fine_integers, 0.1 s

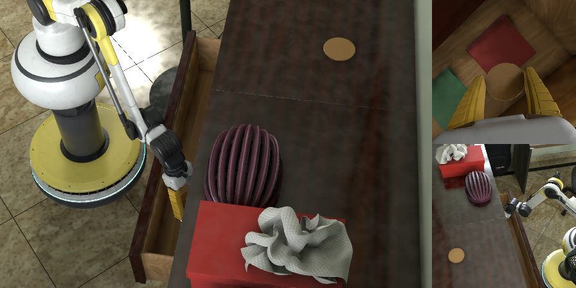R 534 -431 627, 28 -17 -94, -51 -86 0, 88. Camera 795 -1434 2367, -11 58 -81, 99 16 -1
53444,-43082,62707,29056,-8022,4902,8839

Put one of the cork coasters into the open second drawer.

53601,-43023,59499,29197,-8049,4394,8234
